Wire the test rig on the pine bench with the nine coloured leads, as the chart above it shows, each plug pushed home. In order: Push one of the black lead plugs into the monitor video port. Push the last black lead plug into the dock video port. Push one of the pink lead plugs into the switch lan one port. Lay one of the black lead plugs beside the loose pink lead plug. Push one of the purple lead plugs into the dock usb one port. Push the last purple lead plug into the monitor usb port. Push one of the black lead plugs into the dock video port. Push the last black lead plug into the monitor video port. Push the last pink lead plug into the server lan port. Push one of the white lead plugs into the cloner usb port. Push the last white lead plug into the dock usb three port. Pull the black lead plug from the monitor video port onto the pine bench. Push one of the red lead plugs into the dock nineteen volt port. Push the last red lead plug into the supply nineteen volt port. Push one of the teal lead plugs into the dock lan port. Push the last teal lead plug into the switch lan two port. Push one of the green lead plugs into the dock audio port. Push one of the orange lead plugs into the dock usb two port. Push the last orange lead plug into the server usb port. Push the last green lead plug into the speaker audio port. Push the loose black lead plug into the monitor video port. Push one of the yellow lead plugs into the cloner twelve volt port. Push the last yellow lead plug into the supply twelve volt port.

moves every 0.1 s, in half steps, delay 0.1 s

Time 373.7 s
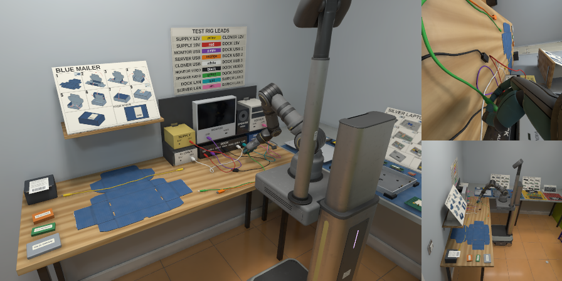C523 R550675610473582551412500453000t515529590i516546591m506538552e567577551

R447530593500492500500t502509496i502491494
R454548583t502512494i502489492m500500501
R465548563t502514493i503487491
R472536550t502516492i503486490
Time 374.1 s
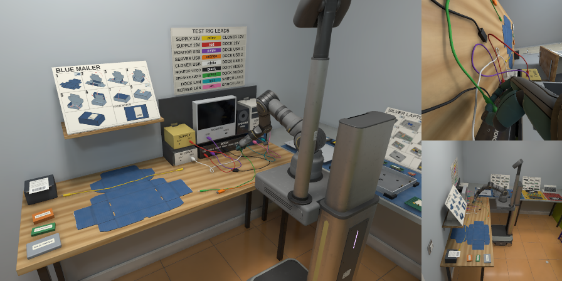C523 R541681625472582549414500450000t515530590i516546591m506538552e566589559

R476522539500500502500t502517490i503484487
R480514534t503519489i504482486
R485508529t503517491i504484488
R488504524t502513494i503487491m500500499
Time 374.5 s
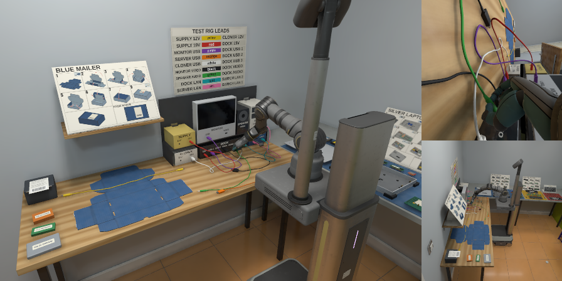C523 R537684631471582549414500449000t515531590i516546591m506538553e567596562

R493502516t501508497i502490494
Rt501507497i502491494
R498500502
hold
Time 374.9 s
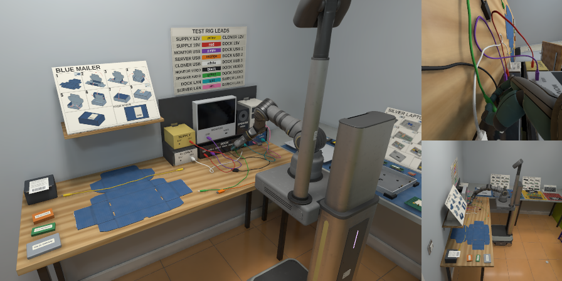C523 R536685633471582549414500450000t516530590i516546591m506538552e567598563

hold
hold
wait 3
R500500502498498498500
R501502504495494497500
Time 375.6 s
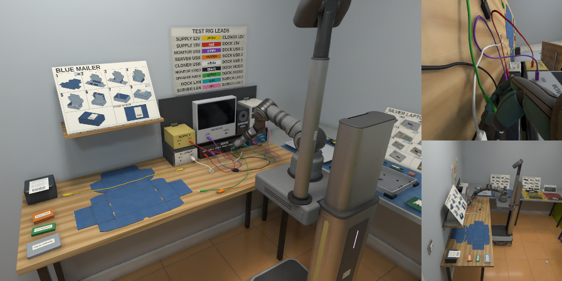C523 R536684633471582549414500450000t516530590i516546591m506538552e567598563

R497508507491492495500
R495512509489490494500
R494512511488490492500
R495512509488490492500
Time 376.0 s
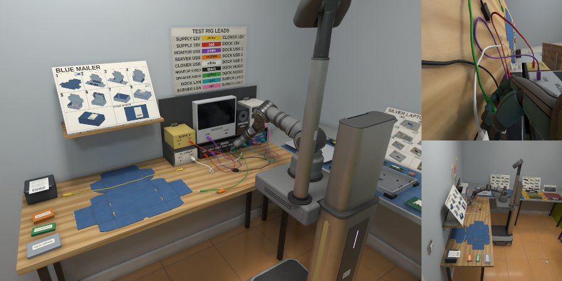C523 R535686634471586543416500445000t516529590i516546591m506538552e568603566

R497508507491492494500
R496506503493494497500
hold
hold
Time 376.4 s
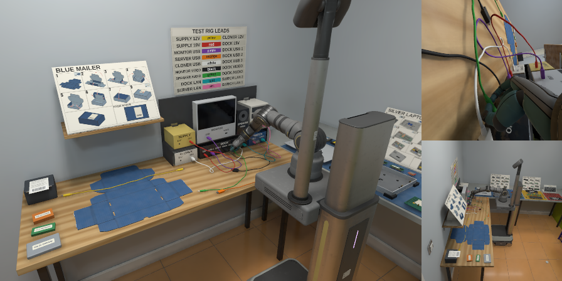C523 R534688635473589537419500441000t516529590i516546591m506538552e570607567

R500498502500500500500
hold
hold
hold
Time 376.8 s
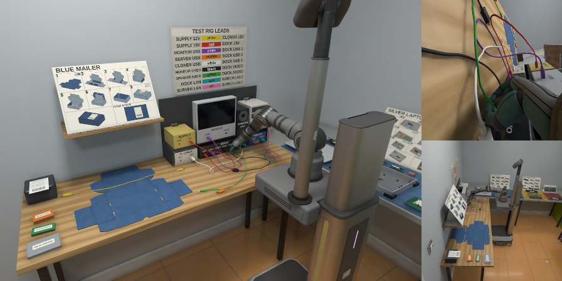C523 R534688635473589537419500441000t516529590i516546591m506538552e570607567

R498498502
R495496507
R495496509
R495494509502500502500
R497494507505500503500
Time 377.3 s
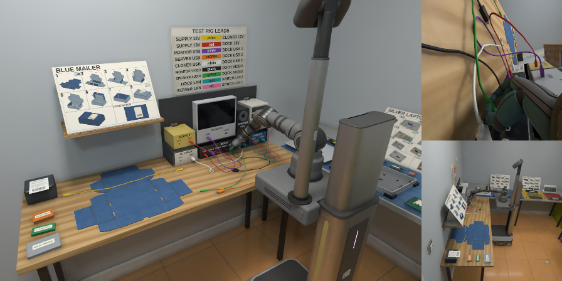C523 R533687637473589537419500441000t516529590i516546591m506538552e570608568

R499492504507500505500
R500490502509500505500t500508496m500500501
R498488502509500506500t499509496
R499488504509500506500t500512494i503489492
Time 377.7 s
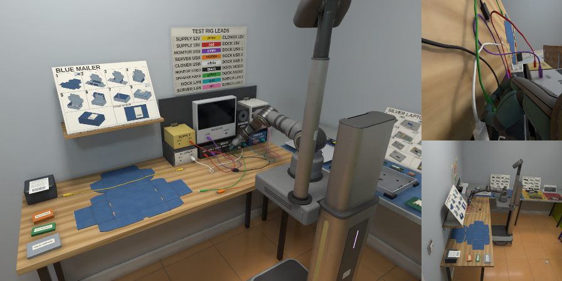C523 R533686637470586541419500441000t516529590i516547591m506538552e570606567

R499492504507500505500t500514493i503487491
Rt500516491i503485489
R499494504t500518489i504484487
Rt500519488i504482486
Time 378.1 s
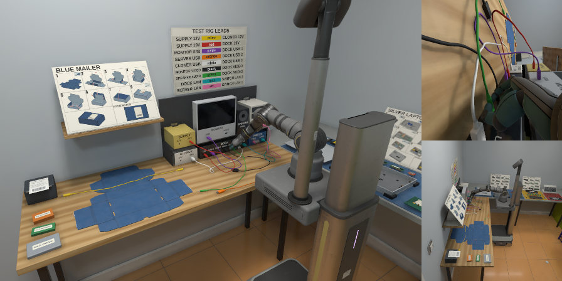C523 R533685637468584544419500441000t517530590i516547591m506538553e570605567

hold
hold
R499496506502498502500
R499496506502496502500
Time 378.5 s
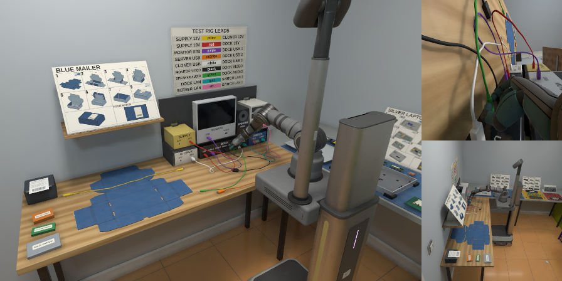C523 R533685637468584544419500441000t517530590i516547591m506538553e570605567

R497494509502492502500
R496494513500490500500
R495492515500488500500
R497494515500486500500
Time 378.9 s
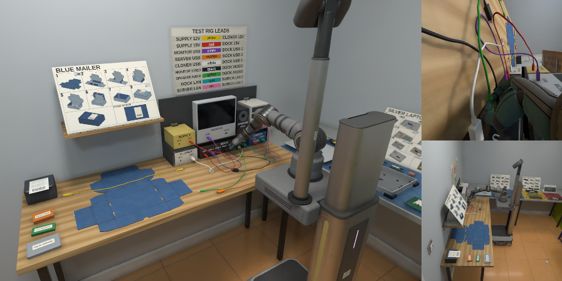C523 R533685638466584542423500437000t517530590i516547591m506538553e571608568

R496492513502488500500
R496492513500488500500
R492492514500490502500
R493494516500492502500
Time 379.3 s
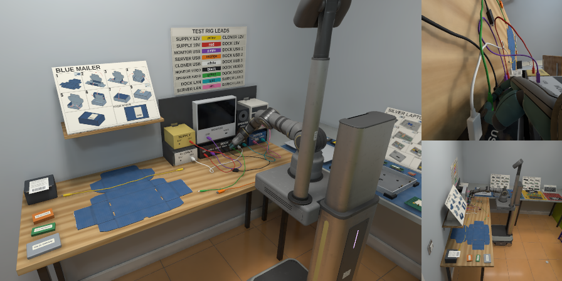C523 R532684639463584539428500431000t519531590i516547591m506538553e574612570

R491494516502494502500
R491494516502494500500t498518488i504482487
R491494516502494502500
R490494514
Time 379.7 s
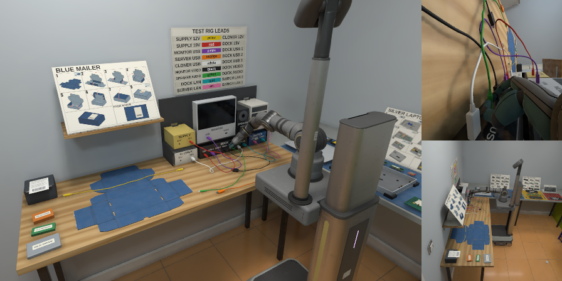C523 R531684640461584538431500428000t522533588i516547591m506538553e576616571

R492494514500498502500
hold
hold
hold
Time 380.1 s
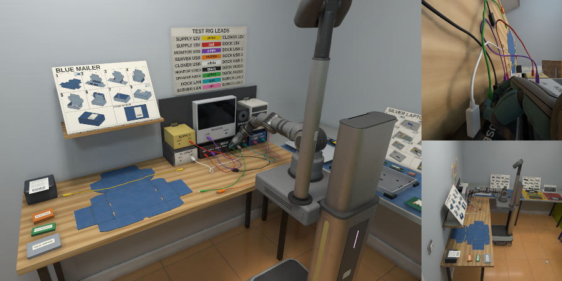C523 R531684641460584537432500427000t523534588i515547591m506538553e578618572

R497494505
R500494500t496512493i503485491
R501494496t498504498i501494497
R503494493t500499500i500500499
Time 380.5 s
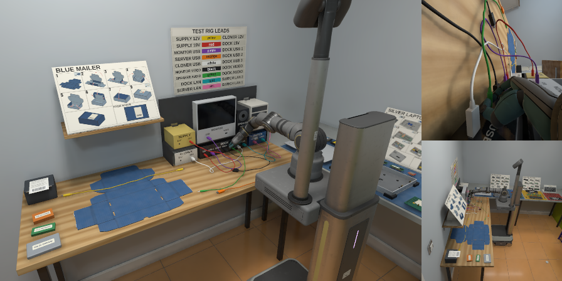C523 R531684640460584538431500427000t523533589i515547592m506538553e577616571

Ri500501500
Rt500499499i500502499
Rt500499499i500502500
Rt498495500i499506500m500499501
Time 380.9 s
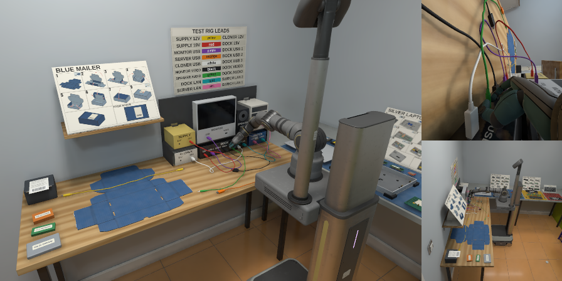C523 R532684640460584538431500427001t523530589i515550591m506538553e576614571

Rt495493501m500499504
Rt493494501m500500505
Rt494497501m500500505
Rt496499501m500500505
